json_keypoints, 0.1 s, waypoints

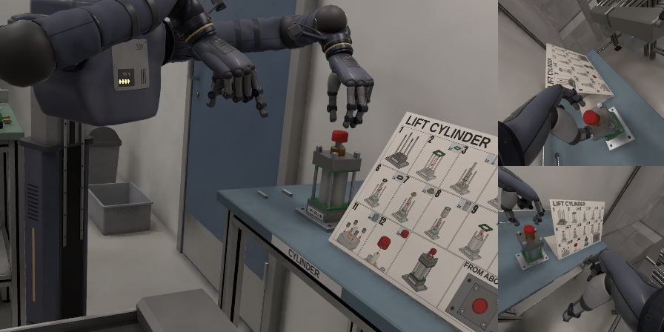R 468 -108 254, 1 26 -97, 100 -5 0, 72, tips 15 -12 123, 15 106 124, 6 44 74, -10 40 66, -21 39 60. L 599 112 228, 0 0 -100, -84 55 0, 42, tips 15 -19 124, 24 -75 125, 6 -76 125, -10 -40 65, -21 -39 59. Base. Camera 985 -1028 427, -45 86 -26, 87 48 9
{"right": {"points": [465.9, -139.6, 370.1, 421.8, -106.1, 254.2, 513.5, -110.9, 254.3], "thumb": [15.1, -12.3, 123.0], "index": [15.5, 105.5, 123.8], "middle": [5.9, 43.5, 74.1], "ring": [-10.1, 40.3, 66.1], "little": [-21.1, 38.6, 59.9]}, "left": {"points": [599.6, 111.9, 347.5, 573.6, 128.5, 227.5, 625.4, 94.9, 227.5], "thumb": [15.2, -19.2, 123.8], "index": [23.6, -75.3, 124.9], "middle": [6.2, -76.5, 124.7], "ring": [-9.7, -40.4, 65.3], "little": [-21.2, -39.3, 58.9]}, "base": [0.0, 0.0, 0.000]}

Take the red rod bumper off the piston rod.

{"right": {"points": [466.2, -140.4, 370.0, 422.7, -106.5, 254.1, 513.5, -111.3, 254.2], "thumb": [14.9, -12.0, 123.1], "index": [16.4, 105.7, 124.2], "middle": [5.9, 43.4, 74.7], "ring": [-10.2, 40.6, 65.9], "little": [-21.4, 38.9, 60.6]}, "left": {"points": [600.4, 112.3, 347.3, 571.2, 130.7, 227.5, 628.1, 93.3, 227.2], "thumb": [15.2, -15.1, 123.9], "index": [23.4, -78.1, 125.3], "middle": [6.1, -78.2, 124.9], "ring": [-9.8, -40.5, 66.2], "little": [-20.8, -39.2, 59.4]}, "base": [0.0, 0.0, -0.001]}
